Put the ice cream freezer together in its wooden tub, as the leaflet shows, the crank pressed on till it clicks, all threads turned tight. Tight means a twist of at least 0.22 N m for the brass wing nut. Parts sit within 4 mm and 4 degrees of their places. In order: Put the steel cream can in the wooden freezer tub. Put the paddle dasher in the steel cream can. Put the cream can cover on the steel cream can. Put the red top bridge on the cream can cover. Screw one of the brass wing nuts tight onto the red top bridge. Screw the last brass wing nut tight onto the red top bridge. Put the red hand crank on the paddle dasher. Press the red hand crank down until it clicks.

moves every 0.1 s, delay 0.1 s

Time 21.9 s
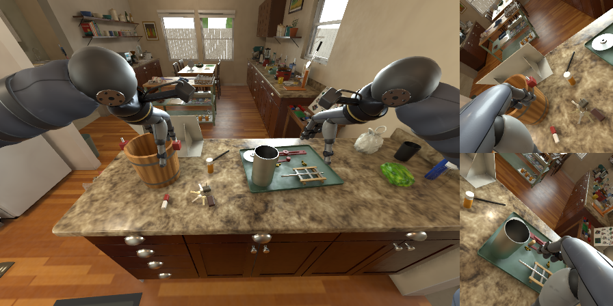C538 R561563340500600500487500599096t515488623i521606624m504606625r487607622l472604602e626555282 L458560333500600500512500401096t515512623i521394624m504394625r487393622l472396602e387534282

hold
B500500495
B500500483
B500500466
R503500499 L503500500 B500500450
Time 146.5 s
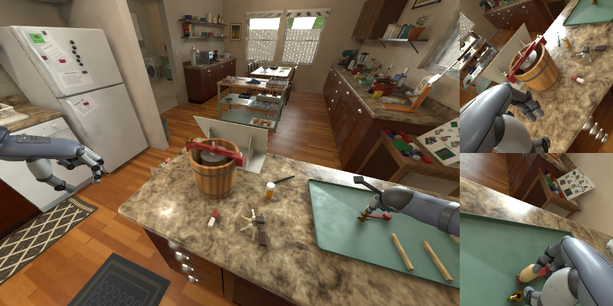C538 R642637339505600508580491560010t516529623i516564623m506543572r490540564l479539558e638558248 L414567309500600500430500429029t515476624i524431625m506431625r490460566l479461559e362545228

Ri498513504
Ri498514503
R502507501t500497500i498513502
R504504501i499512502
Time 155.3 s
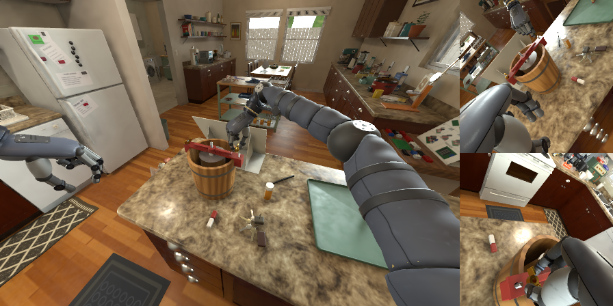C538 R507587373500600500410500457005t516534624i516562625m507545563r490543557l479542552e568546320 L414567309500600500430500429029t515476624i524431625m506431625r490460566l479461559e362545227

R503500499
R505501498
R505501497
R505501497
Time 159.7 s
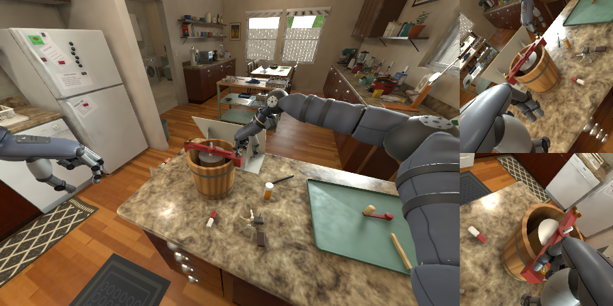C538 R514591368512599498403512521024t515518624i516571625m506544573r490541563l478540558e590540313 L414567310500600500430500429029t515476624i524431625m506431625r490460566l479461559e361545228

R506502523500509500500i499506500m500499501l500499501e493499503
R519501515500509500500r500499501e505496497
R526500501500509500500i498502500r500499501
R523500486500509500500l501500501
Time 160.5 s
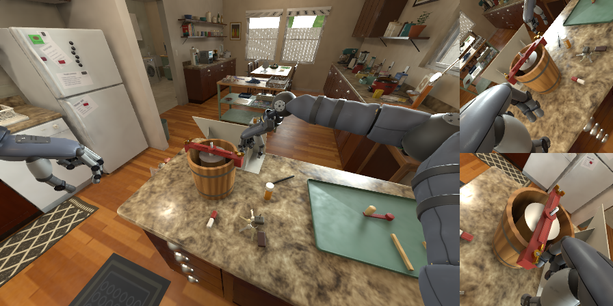C538 R520592367510599495412512546028t515518624i513580625m506543574r490540566l479539560e597537308 L414567309500600500430500429029t515476624i524431625m506431625r490460566l479461559e361545227

R471501502499508500500i502497500e478490509
R478501515499508500500
R492501524500508499500i500504500
R508501523500509499500i500506501
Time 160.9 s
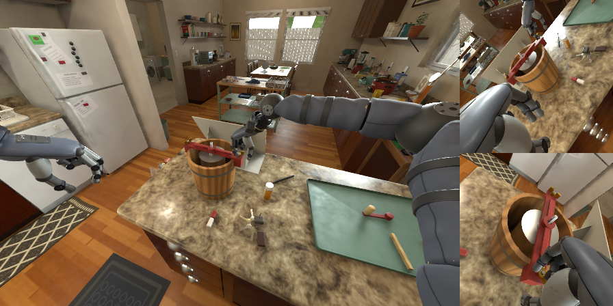C538 R511591367509599493419512558023t515518624i516570625m506543574r490540566l479539560e591533311 L414567310500600500430500429029t515476624i524431625m506431625r490460566l479461559e362545228

R522501513500509500500i499506501
R526501498501509501500i499505500
R521500483501509500500
R509500475500509500500i499498499e515487487
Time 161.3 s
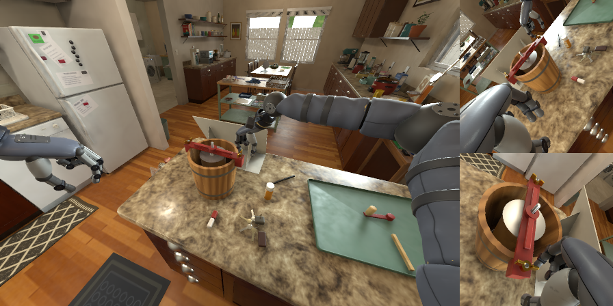C538 R518592372509599492427512568027t515518624i516578626m506543574r490540566l479539560e593533309 L414567309500600500430500429029t515476624i524431625m506431625r490460566l478461559e362545227

R493500474499509500500
R480500480499509499500i500494500
R472500493500509499500i501493500
R472500506500508500500i502495500
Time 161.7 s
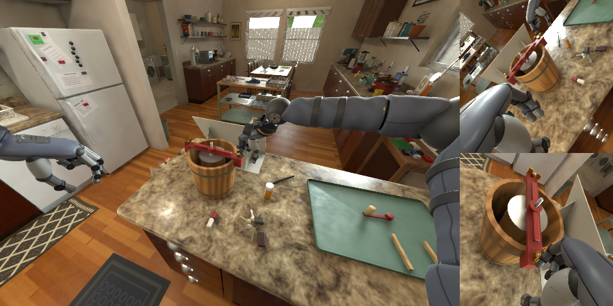C538 R516592363508599491438512578027t515518624i513578625m506543574r490540566l479539560e595528306 L414567309500600500430500429029t515476624i524431625m506431625r490460566l479461559e361545227

R480501518500508500500
R494501524499509500500
R511502522499509500500i500505501
R522501511500509500500i499506501e508497495
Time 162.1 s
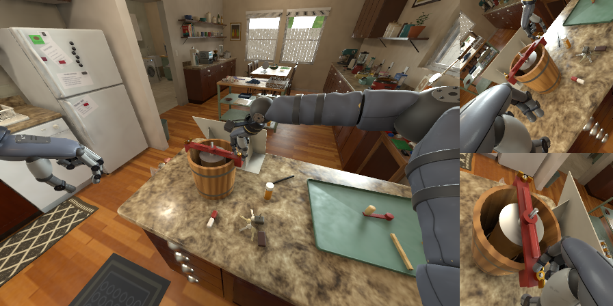C538 R509592369506599490449512585023t515518624i516570625m506543574r490540566l479539560e587527311 L414567310500600500430500429029t515476624i524431625m506431625r490460566l479461559e362545228

R526500496501509500500i499507501
R519500482501509500500
R505500474500509500500i499500500
R490500475499509500500
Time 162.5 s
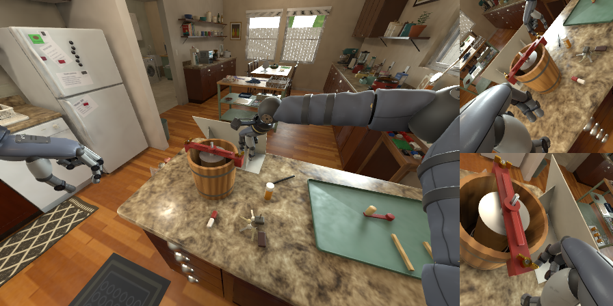C538 R517592368504599490461511591028t515518624i515579626m506543574r490540566l479539560e591525307 L414567309500600500430500429029t515476624i524431625m506431625r490460566l479461559e362545227

R477500484499509499500i500495500
R471500497500509499500i501494500e471490509
R472500511500508500500i502495500e468494511
R484501520500508500500i501499500
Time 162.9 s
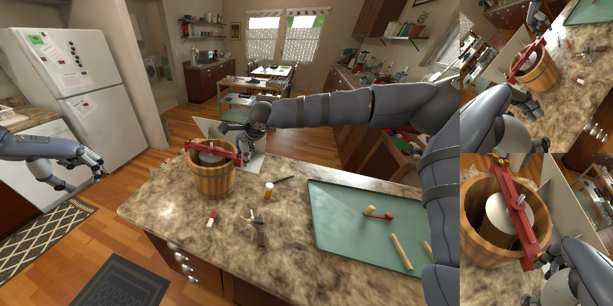C538 R510592361503599489475512596026t515518624i514575625m506543574r490540566l479539560e585521308 L414567309500600500430500429029t515476624i524431625m506431625r490460566l479461559e361545228

R504502524500509500500
R515501520500507500500i500504500
R513501511i500506500
R508501504i499506500
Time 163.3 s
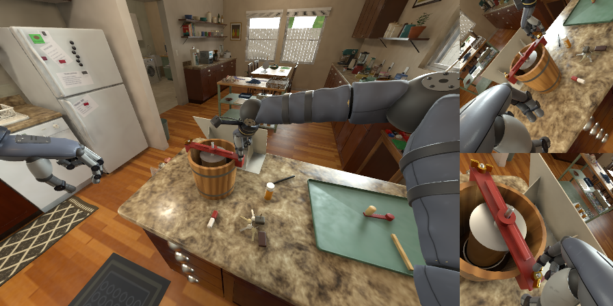C538 R510592369502599489486511598024t515518624i516571625m506543574r490540566l479539560e581522311 L414567309500600500430500429029t515476624i524431625m506431625r490460566l479461559e363545228

Ri499505500
hold
Ri499502500
hold
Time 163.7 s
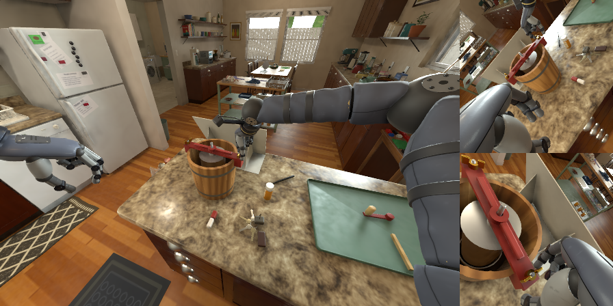C538 R511593370502599489486512598027t515518624i515577625m506543574r490540566l479539560e581522311 L414567309500600500430500429029t515476624i524431625m506431625r490460566l479461559e362545228

Ri499500501
hold
Ri499499500
R500500499500502500500t500508500i500500499
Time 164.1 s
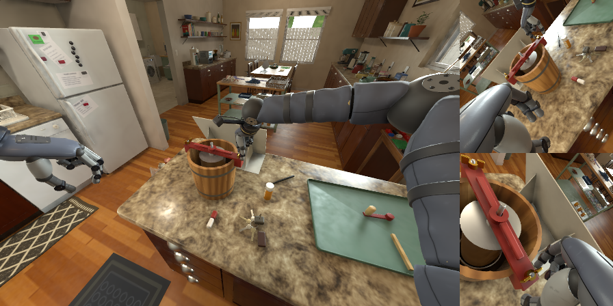C538 R511592370502599489486511598027t515518624i515578626m506543574r490540566l479539560e581522311 L414567309500600500430500429029t515476624i524431625m506431625r490460566l479461559e362545227

R500500499499504500500t500503500i501495499
R500500499500507500500t500506499i501490499m500500498r500500498l500500498
R499501500503511500500t500508498i501485498m500500497r500500497l500500497
R499501500505517500500t500510498i501485498m500500497r500500497
